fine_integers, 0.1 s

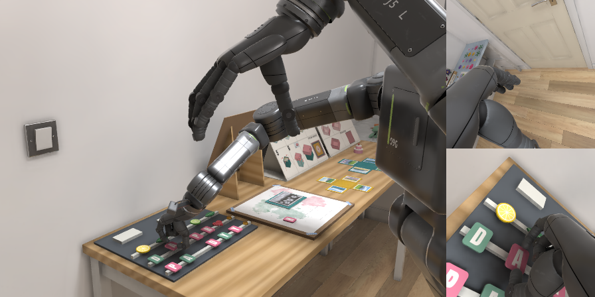R 563 -266 29, 0 0 -100, 77 -64 0, 20, tips 17 22 107, 17 70 108, 6 44 64, -10 41 57, -21 41 52. L 420 285 494, 0 0 -100, -100 0 0, 96, tips 15 12 123, 21 -106 124, 4 -106 125, -13 -107 122, -28 -104 102. Base. Camera 473 798 609, -4 -96 -27, -100 5 0
56289,-26635,2932,-28410,-13354,59,2010,1723,2162,10692,1682,6973,10820,604,4371,6449,-961,4125,5748,-2130,4123,5236,41996,28539,49363,22199,-22201,3,9600,1505,1202,12308,2109,-10566,12423,398,-10620,12530,-1253,-10690,12154,-2813,-10438,10221,0,0,0

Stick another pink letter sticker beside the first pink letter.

52614,-28708,4331,-28396,-13354,71,551,1692,2611,10486,1793,6243,10569,602,4368,6371,-970,4148,5637,-2129,4147,5189,41944,28528,49392,22207,-22204,6,9600,1505,1202,12308,2109,-10566,12423,398,-10620,12530,-1253,-10691,12154,-2813,-10438,10221,6,-5,0
